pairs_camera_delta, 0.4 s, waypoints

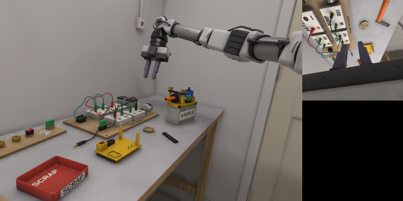R -5 -105 836, -25 96 -10, 90 19 -40, 26. Base. Camera 1079, 10 -97 -23

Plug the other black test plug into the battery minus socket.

position x=-2 y=-16 z=-73 rotation rx=+13.2 ry=-26.1 rz=-8.3 | base forward=+0 left=+0 turn_left=+0.0
